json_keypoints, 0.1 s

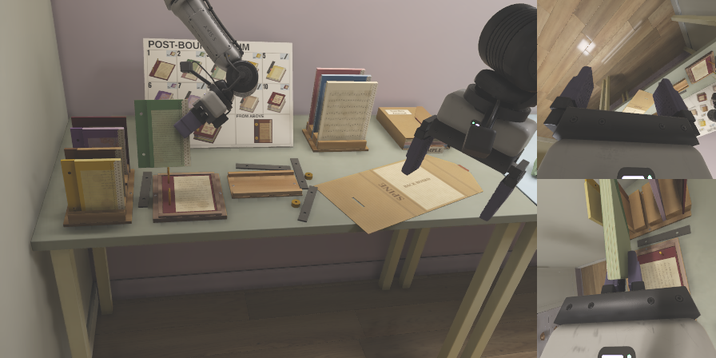R 223 -387 181, 65 -48 -59, -75 -54 -39, 9. L 473 183 389, 9 -14 -99, -24 -96 12, 94. Base. Camera 1021 177 693, -77 -33 -54, -45 89 9
{"right": {"points": [145.2, -329.5, 252.5, 234.0, -378.9, 187.1, 212.5, -394.3, 175.8]}, "left": {"points": [461.9, 199.8, 507.5, 459.2, 127.7, 395.9, 486.0, 237.7, 382.5]}, "base": [0.0, 0.0, 0.000]}

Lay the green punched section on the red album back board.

{"right": {"points": [132.4, -329.2, 242.0, 228.0, -373.2, 183.0, 210.2, -385.6, 169.0]}, "left": {"points": [461.9, 199.7, 507.5, 459.2, 127.7, 395.9, 486.1, 237.6, 382.5]}, "base": [-0.2, 0.2, 0.000]}
